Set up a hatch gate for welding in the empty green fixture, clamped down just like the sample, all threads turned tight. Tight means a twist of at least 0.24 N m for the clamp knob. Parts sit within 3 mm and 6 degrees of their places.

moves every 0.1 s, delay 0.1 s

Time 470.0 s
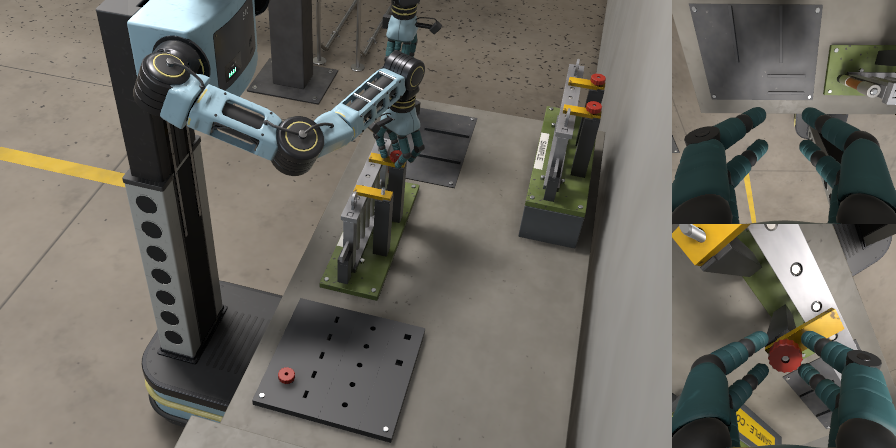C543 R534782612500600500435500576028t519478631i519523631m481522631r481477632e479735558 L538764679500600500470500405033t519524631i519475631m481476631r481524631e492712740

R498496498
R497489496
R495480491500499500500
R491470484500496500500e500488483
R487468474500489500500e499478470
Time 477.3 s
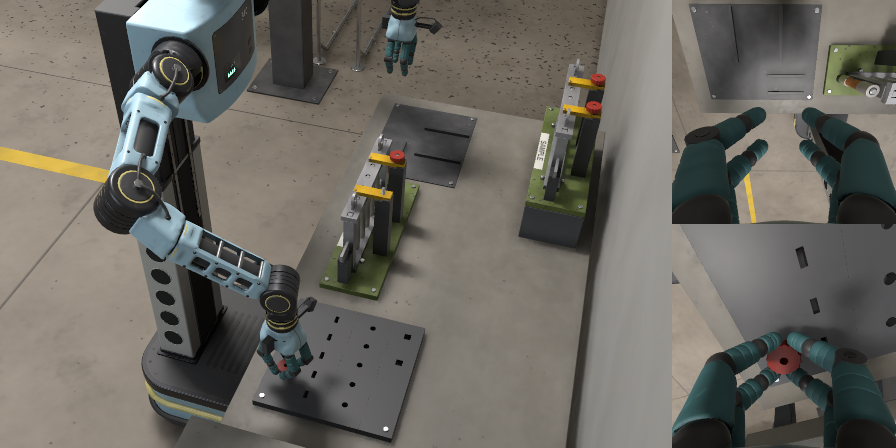C543 R476818493501600500580500439003t518491629i519511630m481509628r481490630e412721504 L538764679500600500470500405033t519524631i519475631m481476631r481524631e492712740

R511461520500499500500
R517459529500498500500r500506498
R522462538500497500500t500501500m500498500
R528465547500496500500i500494498
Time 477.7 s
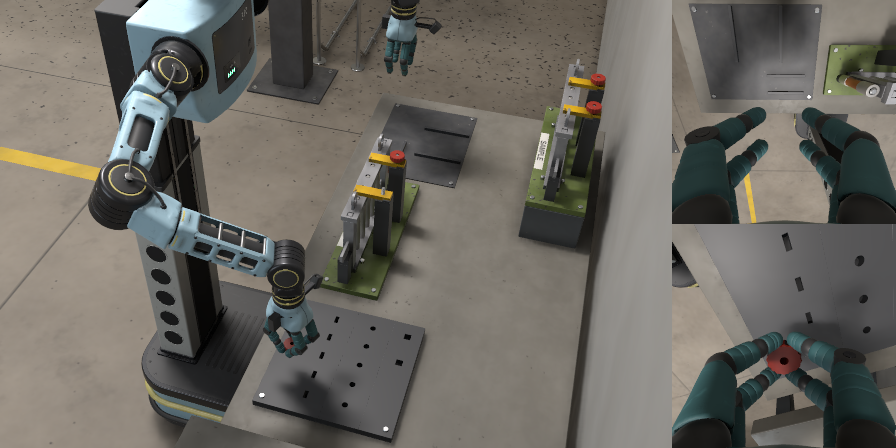C543 R480806501501600500581499441003t519491629i519511630m481509628r481490630e410718504 L538764679500600500470500405033t519524631i519475631m481476631r481524631e492712740

R532468555500495501500e524504499
R536469562500493500500t500501500i500496498m500499500r500505498
R538469566500490500500t499500500i500497499m500501500r500503499
R539469569500486500500t499499500i500498499m500501500r500502499
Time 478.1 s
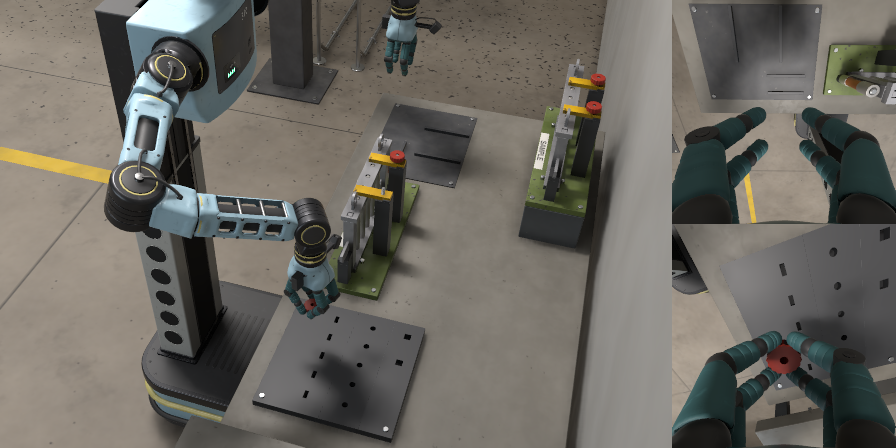C543 R491796519500600500584500446004t520490630i519510630m481510629r481490630e419720504 L538764679500600500470500405033t519524631i519475631m481476631r481524631e492712740

R540469570500481500500i500499500m500502501r500501500
R540469570500477500500t499499500i500500499r500499500
R540470571500474500500t499501500i500498499m500499500r500502499
R539470572500472500500t499502499i500496498m500497499r500503498e564503522
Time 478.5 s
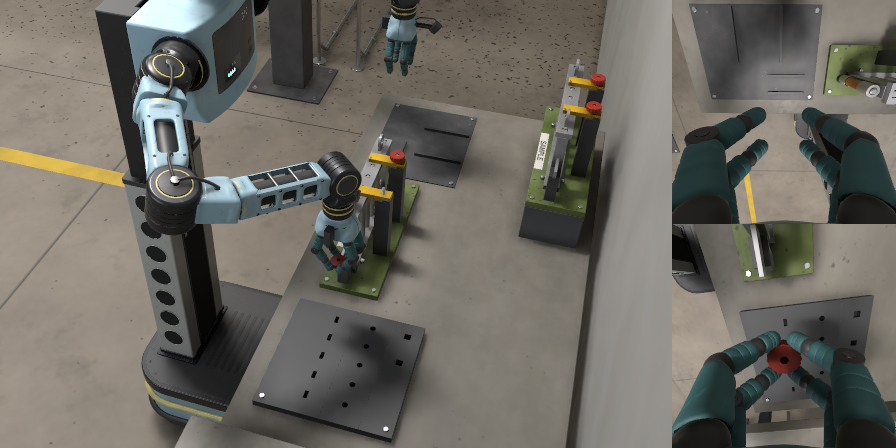C543 R504787541500600500594500467005t519489630i519510630m481511630r481490630e435724507 L538764679500600500470500405033t519524631i519475631m481476631r481524631e492712740

R538471573500469500500t499503499i500495498m500496499r500505498
R536475572500463500500
R533480569500458500500m500496498r500505498
R529485563500456499500i500495498
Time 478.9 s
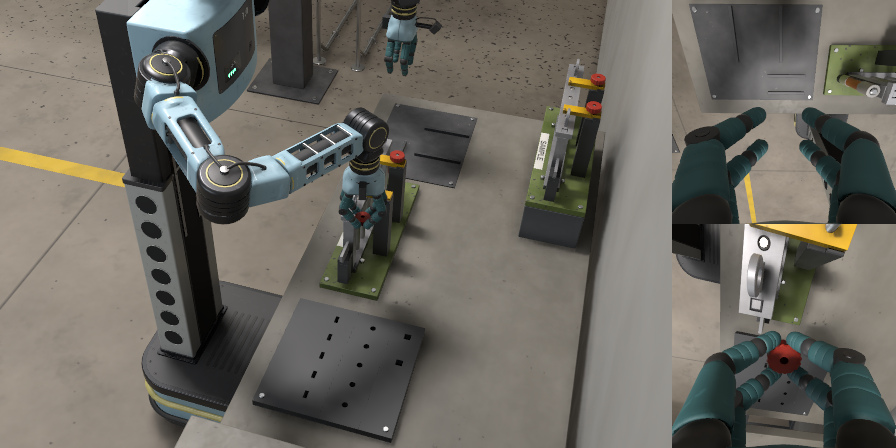C543 R516779563500600499600500504004t519490630i519510630m481510629r481490630e455724516 L538764679500600500470500405033t519524631i519475631m481476631r481524631e492712740

R524488555500457499500
R519492546501464499500
R514496537501474499500t499503499i500494498
R510499527501485499500
